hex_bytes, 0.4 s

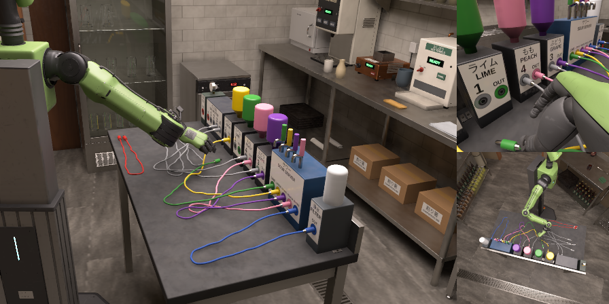R -51 764 1649, 46 78 42, 77 -11 -63, 18, tips 15 24 124, 15 70 125, 7 44 74, -10 40 66. Base. Camera 845, 2 42 91, 100 -4 0

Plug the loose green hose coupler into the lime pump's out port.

7777E58B08557D3825CFD800800800800800800800800800800800800800800800
